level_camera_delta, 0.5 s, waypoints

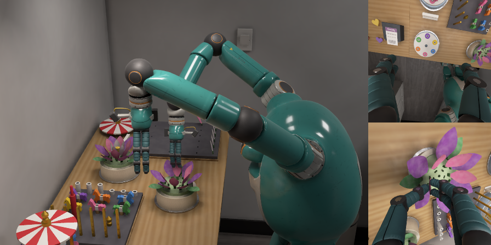R -44 1016 1691, -1 94 -34, -14 -34 -93, 0, tips 0 -9 145, 12 8 147, -12 9 147. L -120 707 1228, 0 100 -1, 2 1 100, 126, tips 0 75 145, 12 -74 147, -12 -74 147. Base. Camera 1148, -1 45 89, 100 2 0

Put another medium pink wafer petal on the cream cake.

R504504500501500506501t500504499i500498498m500497498 L500500500 B500500500
